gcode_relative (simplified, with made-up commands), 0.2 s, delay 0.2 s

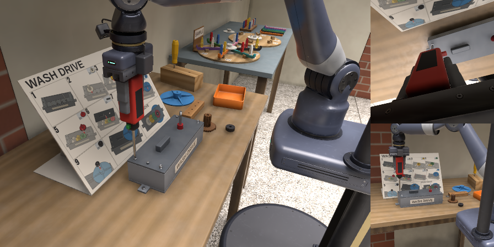R 465 413 224, 2 -1 -100, 0 -100 1, 42. Base. Camera 154 855 493, 33 -79 -51, -91 -41 4

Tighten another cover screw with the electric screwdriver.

G91 G1 X0.4 Y0.2 Z-0.4 A0.0 B0.0 C0.0 S31.8
